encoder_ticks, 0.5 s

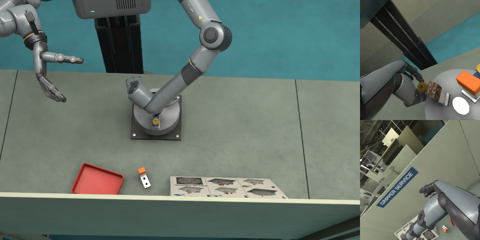R joints 30 65 11 127 -113 71 -62, 517 -137 628, 47 85 -22, 81 -52 -28, 96, tips 17 -13 122, 29 106 123, 6 107 125, -18 107 121. L joints 78 43 -108 93 -56 67 57, 342 58 148, -1 1 -100, 99 17 0, 10, tips 16 -28 123, 25 -65 124, 6 -44 64, -13 -42 57. Torso joints 877. Camera 1108 42 1641, -38 10 -92, 15 99 5
2391,2782,2174,3496,768,2854,1347,96,17,-13,122,29,106,123,6,107,125,-18,107,121,2941,2536,816,3105,1414,2811,2692,10,16,-28,123,25,-65,124,6,-44,64,-13,-42,57,877

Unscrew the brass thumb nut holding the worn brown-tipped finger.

2389,2782,2177,3496,769,2853,1346,96,17,-13,122,29,106,124,6,107,125,-18,107,121,2996,2421,797,3073,1314,2948,2482,15,15,-24,123,25,-69,124,6,-43,65,-13,-42,57,877
